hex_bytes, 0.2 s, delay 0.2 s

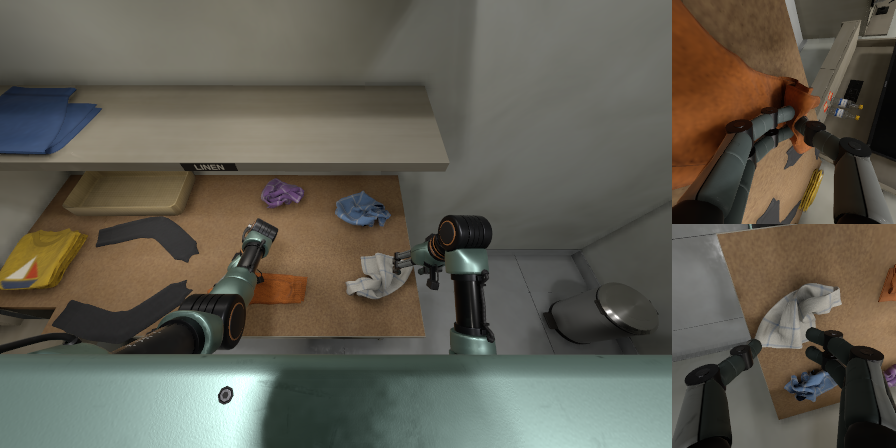R 201 646 259, -17 98 9, -98 -18 9, 49, tips 0 -34 146, 12 32 146, -12 32 146. L -342 782 229, -54 59 -60, -40 -81 -43, 0, tips 0 19 144, 12 3 144, -12 5 144. Base. Head 0 58. Camera 1618, 0 85 53, 100 0 0

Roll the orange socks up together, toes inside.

8008008008008008009D2800800800800800800800800800800800800800800800FFF800800800800800800800800800800800800800800
